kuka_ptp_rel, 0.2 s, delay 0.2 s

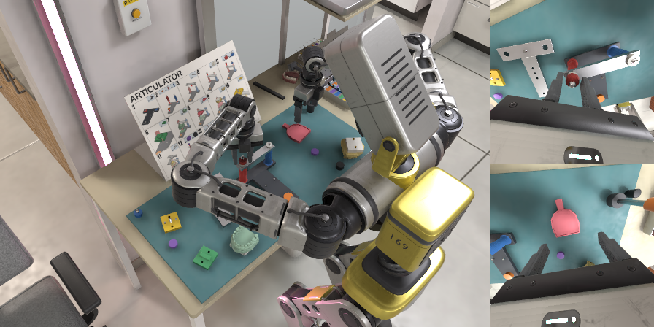R joints 95 47 -100 99 -88 84 42, 462 -213 114, 0 0 -100, 17 -99 0, 94. L joints 94 29 -96 99 93 -86 38, 441 91 126, 0 0 -100, -52 -85 0, 33. Torso joints 385. Base. Camera -203 657 1138, 48 -43 -77, -67 -74 -1

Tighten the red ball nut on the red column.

R: PTP_REL {A1 -0.23, A2 -0.02, A3 -0.11, A4 0.04, A5 -0.22, A6 -0.26, A7 0.07}
L: PTP_REL {A1 -0.40, A2 0.18, A3 -0.07, A4 -0.08, A5 -0.07, A6 0.39, A7 23.96}
SET_torso({t1 2.5})
